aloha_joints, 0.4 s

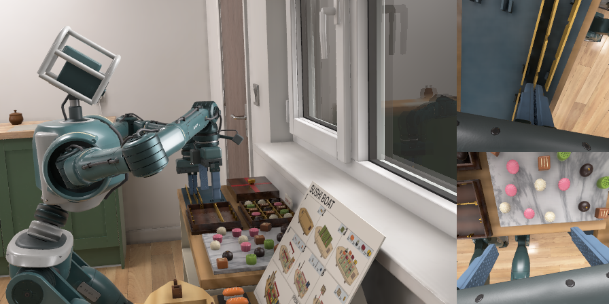R joints 110 56 -90 115 106 -100 51, 391 -228 164, 1 -1 -100, 17 -99 1, 110. L joints 92 74 -95 119 89 -87 -43, 380 325 28, 0 0 -100, -100 -4 0, 1. Torso joints 274. Base. Camera 249 -1777 544, 12 98 -18, 99 -13 -5
[1.608, 1.295, -1.659, 2.076, 1.554, -1.522, -0.745, 0.01, 1.917, 0.974, -1.571, 2.014, 1.856, -1.745, 0.895, 1.00, 0.274, 0.000, 0.000, 0.000]

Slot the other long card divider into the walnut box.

[1.665, 1.278, -1.600, 2.077, 1.623, -1.612, -0.727, 0.00, 1.917, 0.975, -1.571, 2.013, 1.856, -1.745, 0.895, 1.00, 0.274, 0.000, 0.000, 0.000]
